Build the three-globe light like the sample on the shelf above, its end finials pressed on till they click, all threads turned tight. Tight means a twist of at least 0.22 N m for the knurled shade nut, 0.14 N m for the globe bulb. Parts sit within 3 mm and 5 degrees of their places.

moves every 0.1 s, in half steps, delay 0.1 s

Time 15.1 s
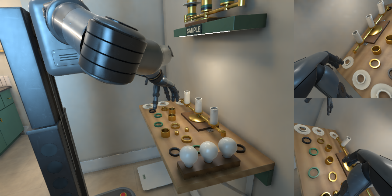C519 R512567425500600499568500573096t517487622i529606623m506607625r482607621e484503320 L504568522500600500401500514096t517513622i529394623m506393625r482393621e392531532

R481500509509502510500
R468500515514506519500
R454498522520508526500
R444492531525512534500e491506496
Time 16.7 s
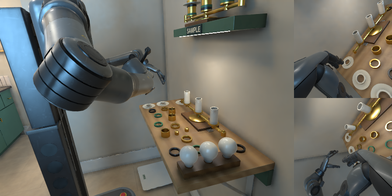C519 R491530451479476595553579532096t517487622i529606623m506607625r482607621e468511314 L504568522500600500401500514096t517513622i529394623m506393625r482393621e392531532

R603482491548558613500e506526518
R594500487547554611500e511524520
R585516483549552611500e513522521
R571534480549552611500e513522521
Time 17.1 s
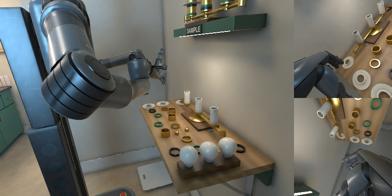C519 R517525448553457573495585553096t517487622i529606623m506607625r482607621e469516318 L504568522500600500401500514096t517513622i529394623m506393625r482393621e392531532

R558548481548552609500e515522521
R541558485547552606500e515520521
R525564487544552603500e515518521
R510568491539550599500e515516521
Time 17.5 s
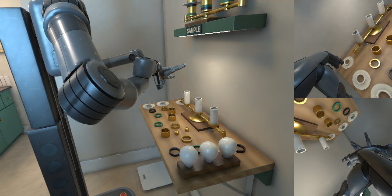C519 R532539442595509529470532590096t517487622i529606623m506607625r482607621e473522323 L504568522500600500401500514096t517513622i529394623m506393625r482393621e392531532

R495570496537550593500e515516521
R484566498533550587500e513514521
R474560500529548581500e512512518
R468554504523544575500e512510518
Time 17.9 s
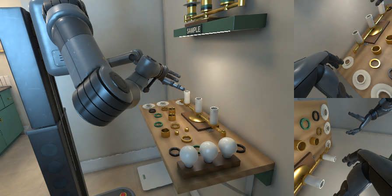C519 R530556440575566506499492600096t517487622i529606623m506607625r482607621e475525328 L504568522500600500401500514096t517513622i529394623m506393625r482393621e392531532

R465548505520542567500e512510518
R464542504514540560500e511510515
R463534506510536554500e511508515
R465528505509532547500e509506515
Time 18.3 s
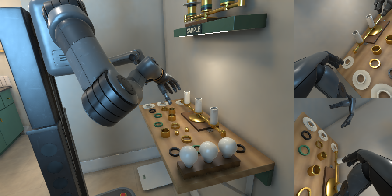C519 R521568441534594500537487592096t517487622i529606623m506607625r482607621e478527332 L504568522500600500401500514096t517513622i529394623m506393625r482393621e392531532

R470524505506528537500e506506511
R474518504502524531500e506504511
R480512502501518524500e505502509
R484510502501512518500e503502503
